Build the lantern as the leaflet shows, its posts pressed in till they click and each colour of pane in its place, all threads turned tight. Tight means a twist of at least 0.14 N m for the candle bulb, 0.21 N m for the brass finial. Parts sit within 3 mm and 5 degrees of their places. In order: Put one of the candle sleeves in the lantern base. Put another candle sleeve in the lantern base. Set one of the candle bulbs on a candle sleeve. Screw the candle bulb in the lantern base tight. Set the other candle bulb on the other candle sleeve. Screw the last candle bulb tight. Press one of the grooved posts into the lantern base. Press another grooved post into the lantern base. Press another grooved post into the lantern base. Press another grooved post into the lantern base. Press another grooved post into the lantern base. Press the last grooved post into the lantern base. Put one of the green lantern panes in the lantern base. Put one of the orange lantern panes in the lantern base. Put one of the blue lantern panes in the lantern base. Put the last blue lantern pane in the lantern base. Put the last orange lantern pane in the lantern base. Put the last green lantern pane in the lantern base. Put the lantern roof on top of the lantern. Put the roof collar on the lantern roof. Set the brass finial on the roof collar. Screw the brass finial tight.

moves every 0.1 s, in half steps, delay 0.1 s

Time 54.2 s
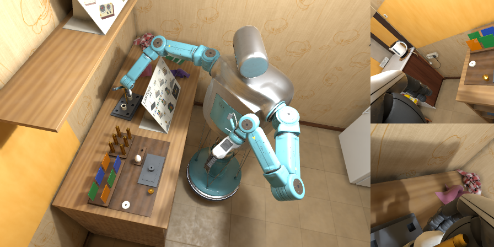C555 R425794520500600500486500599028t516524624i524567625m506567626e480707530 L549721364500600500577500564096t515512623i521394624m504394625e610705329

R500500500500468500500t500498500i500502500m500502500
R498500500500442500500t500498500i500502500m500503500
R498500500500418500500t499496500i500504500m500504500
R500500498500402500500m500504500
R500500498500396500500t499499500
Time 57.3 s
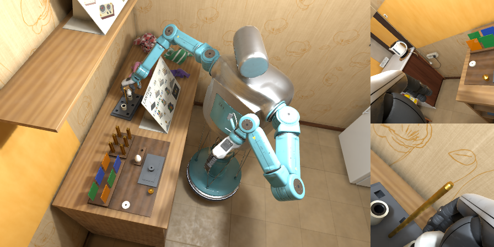C555 R425794520500600500404500527027t515525624i524566625m507568625e496702551 L549721364500600500577500564096t515512623i521394624m504394625e610705329

R500500502500606500500t502515497i499494499
R500500502502606500500t502516496i499493498e446514432
R502500502502602498500
R502500502502592498500m500493497
R502500500500568500500
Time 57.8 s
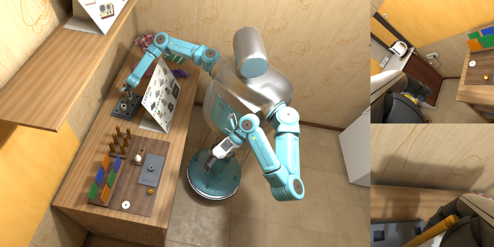C555 R425794520500600500455500590027t515525624i524566625m506567625e484706537 L549721364500600500577500564096t515512623i521394624m504394625e609705329

R502498500500534500500
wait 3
Rt500508498i499496499m500496499
Rt500499500i500499500m500499500
Ri500501500m500501500
R502500500502494500500t500499500i500502500m500502500
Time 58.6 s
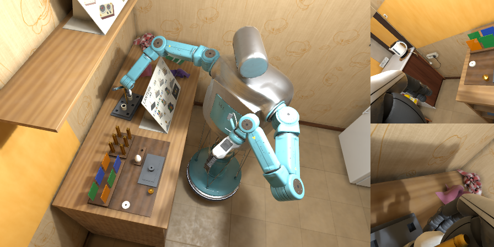C555 R425794520500600500485500599029t516523624i524567625m506568625e480708531 L549721364500600500577500564096t515512623i521394624m504394625e609705329

R500500498500470500500t500499500i500502500m500502500
R498500498500442500500t500498500i500503500m500503500
R498498500500416500500t500496500i500503500m500503500
R500500500500402500500t500497500i500503500
R502500500500396500500i500503500m500502500
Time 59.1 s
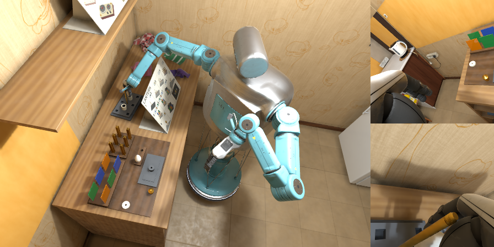C555 R425794520500600500443500582036t516520624i524571625m506572625e484706538 L549721364500600500577500564096t515512623i521394624m504394625e609705329

R502500500500396500500
R502500500498394500500
R502500500498398500500
R500500500498412500500
R500500500498426500500
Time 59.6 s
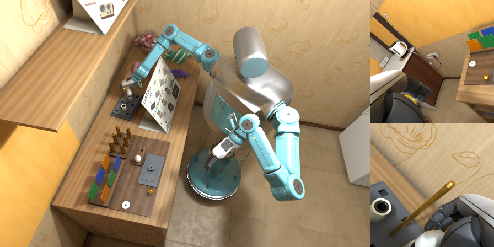C555 R426795520501600500401501513039t516520624i524573625m506573625e496702552 L549721364500600500577500564096t515512623i521394624m504394625e609705329

R498498500498444502500
R498498502498470502500
hold
R500500500500500500500
R500500500t499500500
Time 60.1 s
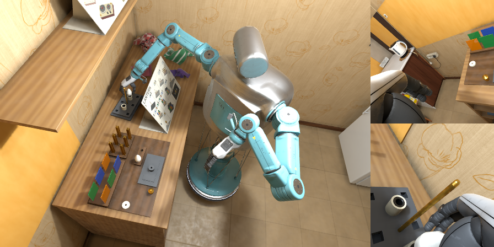C555 R425794520500600500404500472039t516520624i524573625m506573625e498701554 L549721364500600500577500564096t515512623i521394624m504394625e609705329

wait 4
R500500502
hold
hold
hold
Rt500505500i500496500m500496500
Rm500495500
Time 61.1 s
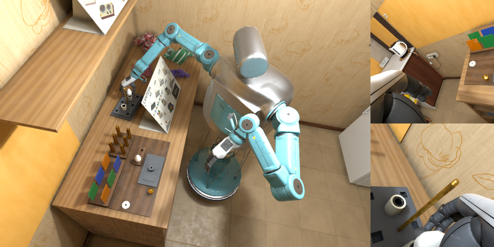C555 R425794520500600500404500473039t515519624i524573625m506573625e498701554 L549721364500600500577500564096t515512623i521394624m504394625e609705329

Rt500505500i500495500
Rt500505500i500495500m500495500
Rt500499500m500495500
Rt500501500i499500500m500499500
R500500500500502500500t501508498i499498499m500498499
